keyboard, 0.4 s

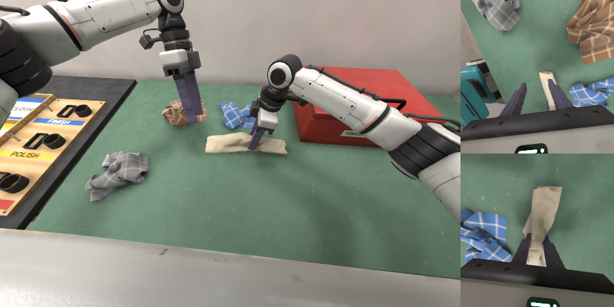R 78 444 370, -18 98 3, -11 1 -99, 32. L -105 328 380, 14 92 -36, 11 34 93, 58. Base. Head 6 54. Camera 1269, 0 81 58, 100 0 0

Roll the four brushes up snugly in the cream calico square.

R> d1 r19 w1 x2 L> a12 w3 i2 x9
